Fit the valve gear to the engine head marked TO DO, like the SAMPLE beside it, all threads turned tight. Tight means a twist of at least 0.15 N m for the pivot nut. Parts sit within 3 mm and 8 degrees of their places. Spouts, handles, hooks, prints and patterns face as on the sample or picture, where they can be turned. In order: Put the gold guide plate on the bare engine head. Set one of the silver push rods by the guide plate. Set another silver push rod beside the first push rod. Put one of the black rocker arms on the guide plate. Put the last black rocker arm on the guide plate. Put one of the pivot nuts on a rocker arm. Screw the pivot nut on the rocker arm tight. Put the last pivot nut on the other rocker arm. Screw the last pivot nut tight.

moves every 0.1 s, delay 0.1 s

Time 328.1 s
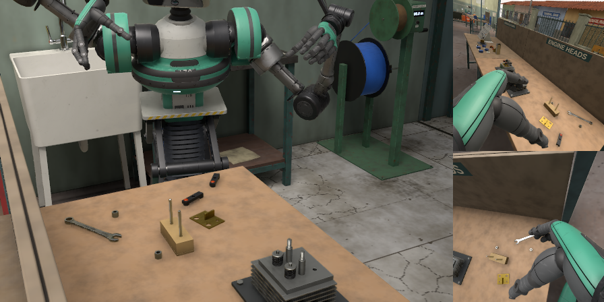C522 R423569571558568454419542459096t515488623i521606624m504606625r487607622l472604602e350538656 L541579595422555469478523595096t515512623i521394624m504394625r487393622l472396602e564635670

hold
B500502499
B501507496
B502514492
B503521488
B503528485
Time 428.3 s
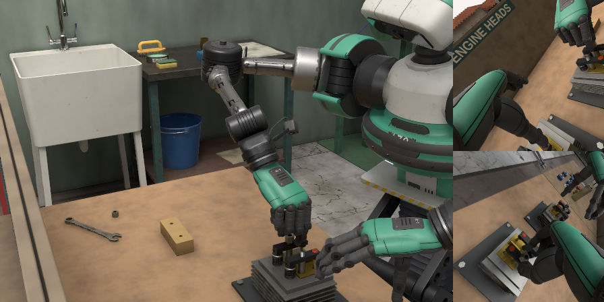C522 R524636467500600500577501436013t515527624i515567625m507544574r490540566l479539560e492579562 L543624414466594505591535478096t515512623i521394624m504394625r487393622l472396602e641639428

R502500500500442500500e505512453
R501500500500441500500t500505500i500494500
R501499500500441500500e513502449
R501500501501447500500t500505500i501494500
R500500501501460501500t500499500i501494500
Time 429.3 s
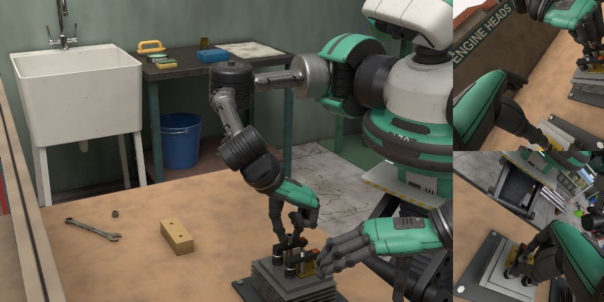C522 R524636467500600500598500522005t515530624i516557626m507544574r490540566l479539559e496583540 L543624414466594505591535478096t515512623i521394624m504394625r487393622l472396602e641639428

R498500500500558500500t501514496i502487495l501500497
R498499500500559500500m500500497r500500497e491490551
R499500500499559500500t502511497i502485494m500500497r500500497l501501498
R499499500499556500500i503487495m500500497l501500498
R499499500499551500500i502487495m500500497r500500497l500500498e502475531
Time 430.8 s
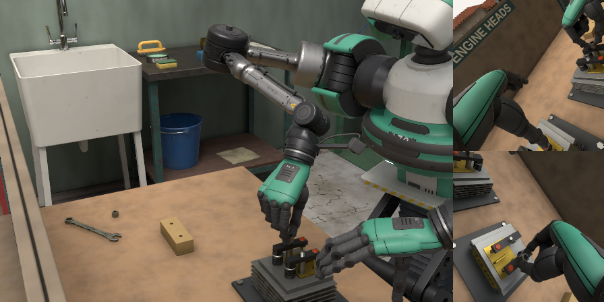C522 R523636467501600500426501433004t515532624i516557625m507545563r490543556l478542551e495566553 L543624414466594505591535478096t515512623i521394624m504394625r487393622l472396602e641638428

R501500501500559501500
R501500501500559501500e517503448
R502500501501559500500e524492451
R502499501501558500500e528480457
R502499501500553501500t501506499i501492498e524485467
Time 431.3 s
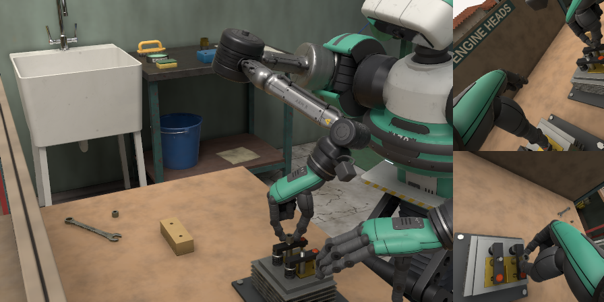C522 R523636468501600500404501528004t515532624i516557625m507545563r490543556l478542550e504563529 L543624414466594505591535478096t515512623i521394624m504394625r487393622l472396602e641638428

R502499500500541501500t500501500i500499500e518491478 Le499501500
R501499500500526500500t500499500i500501500e513493486
R500499500500512500500t500498500
Rt500497500i500501499
Rt500497500i500502499
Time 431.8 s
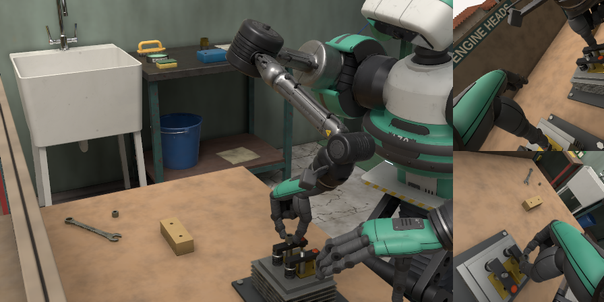C522 R523636468500600500424500565007t514530624i516560626m507545563r490543556l478542550e509560522 L543624414466594505591535478096t515512623i521394624m504394625r487393622l472396602e641639428

Rt500495500i499508499m500500502r500499502l500499501
Rt500498500m500499507r500498506l501498505
Rt501499500m500499505r500499504l500499504
R500500501500496500500i500501500m500497505r500497504l500500504
R500500501500489500500m499499504r500498504l500499504
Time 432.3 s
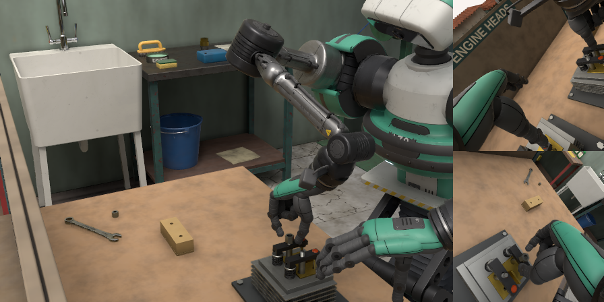C522 R523636468500600500422500563014t515527624i515568625m507543569r490541561l478540555e509560523 L543624414466594505591535478096t515512623i521394624m504394625r487393622l472396602e641639428

R500500500500477500500m499499504l501499504
R500500500500460500500e494488517
R500500500500448500500m500501502r500500502
R499498500500443500500l500500501
R500500500500442500500r500501501e483492543
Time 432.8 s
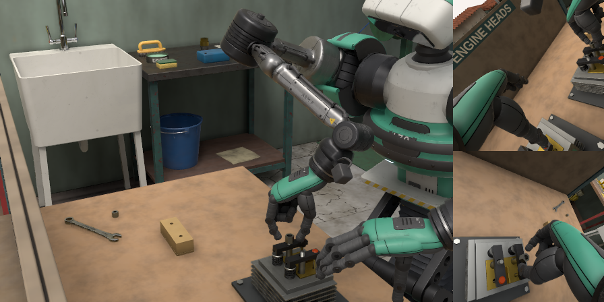C522 R523636467501600500400501498013t515527624i515567625m506543573r490539565l479539559e505555533 L543624414466594505591535478096t515512623i521394624m504394625r487393622l472396602e641638428

R499499499500442500500m500501501r500501501
R500499499500442500500e483502552
R500499499500442500500e485506553
R501499500499444500500
R500500500499448500500e493508541
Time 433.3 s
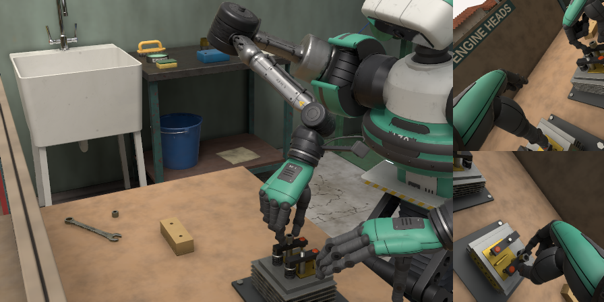C522 R523636467500600501441501420014t515527624i515567625m506544574r490540566l478539560e499555553 L543624414466594505591535478096t515512623i521394624m504394625r487393622l472396602e641638428

R500500500500452499500e499499528
R500500499500457499500
R499498498499461499500
R499499499499464499500e490529509
R499499499499462499500e486546507 Le499500500
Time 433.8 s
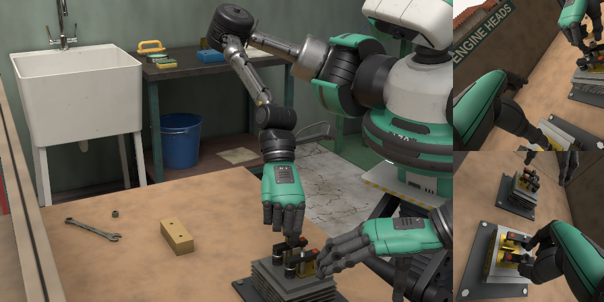C522 R524636467500600501520501402014t515527624i515567625m506544574r490540566l478539560e496560567 L543624414466594505591535478096t515512623i521394624m504394625r487393622l472396602e641639428

R500501501500459500500e487554498
R500500501500456500500e491551489
R501500501500451500500
R501501500500445500500
R501500499500442500500
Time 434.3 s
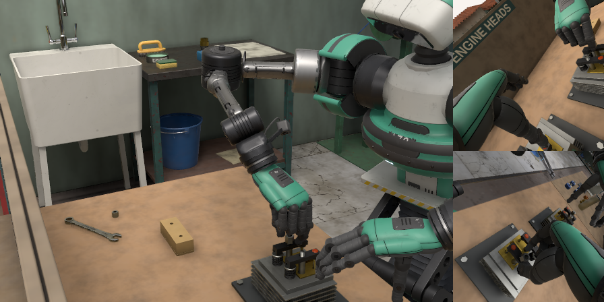C522 R524636467500600500585500447014t515527624i515567625m506544574r490540566l478539560e492582559 L543624414466594505591535478096t515512623i521394624m504394625r487393622l472396602e641639428

R502500500500441500500t500502500e508508449
R501500500500441500500t500504500i500497500
R501500501500444501500t500504500e515498450
R501500501500455501500t500504500i500497500
R500499500501469501500t500499500i500497500
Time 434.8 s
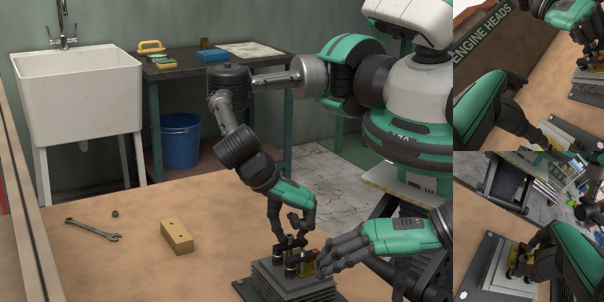C522 R524636467502600499592499538010t515530625i515565625m506544574r490540566l478539560e497584536 L543624414466594505591535478096t515512623i521394624m504394625r487393622l472396602e641639428

R500500500501490501500i500497501
R500500500500511502500i500497501
R499500500500533502500i500495500e489498527
R499500500500549501500i501493500
R499500500500557500500i501493500e486496549
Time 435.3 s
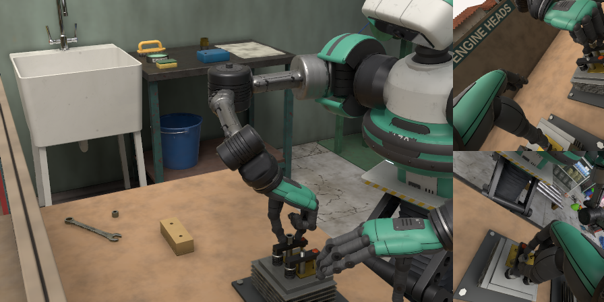C522 R524636467500600500599500512008t515529624i516559626m506544574r490540566l478539560e495585542 L543624414466594506591535478096t515512623i521394624m504394625r487393622l472396602e641639428

R499499500499559500500t500502500i500498499
R498499500499559500500t500507499i501494497m500500499r500500499l501500499e493489551
R498500500499558500500t501511497i502489495m500500497r500500497l501500497
R499499499499553500500t501512496i502487495e500478535
R499499500499548500500m500500497r500500497l501500497
